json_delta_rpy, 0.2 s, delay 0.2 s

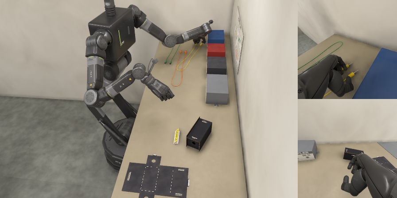R 470 -289 173, 14 40 -91, 94 -34 0, 12, tips 17 28 106, 18 66 107, 6 44 74, -10 40 66, -22 39 60. L 397 633 27, 16 36 -92, 96 -27 7, 10, tips 18 -29 106, 18 -65 107, 6 -43 74, -10 -40 66, -21 -39 60. Base. Camera 930 -1379 1112, -36 69 -63, 91 42 -7

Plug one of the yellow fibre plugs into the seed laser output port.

{"left": {"position": {"x": 0.8, "y": 2.4, "z": -11.5}, "grip": 0.08, "thumb": {"thumb_x": 0.0, "thumb_y": 4.7, "thumb_z": 2.6}, "index": {"index_x": 0.0, "index_y": -4.7, "index_z": 2.5}, "middle": {"middle_x": 0.0, "middle_y": 0.1, "middle_z": 1.1}, "little": {"little_x": -0.7, "little_y": -0.1, "little_z": 0.5}}}
